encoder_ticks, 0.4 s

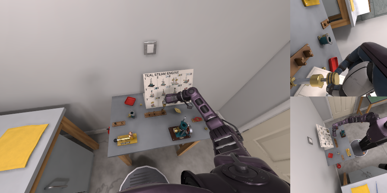R joints 28 41 -21 73 95 -69 -109, 536 -237 149, 49 17 -85, -9 98 15, 9, tips 13 24 104, 13 55 105, 5 37 54, -8 33 49, -18 33 45. Torso joints 751. Base. Camera 129 -17 710, 65 -11 -75, -17 -99 0
2367,2518,1814,2884,3125,1266,808,9,13,24,104,13,55,105,5,37,54,-8,33,49,-18,33,45,751,0,0,2048

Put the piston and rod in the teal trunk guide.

2367,2520,1816,2890,3127,1264,813,0,14,41,98,15,39,100,5,38,53,-9,35,47,-18,35,43,751,0,0,2048
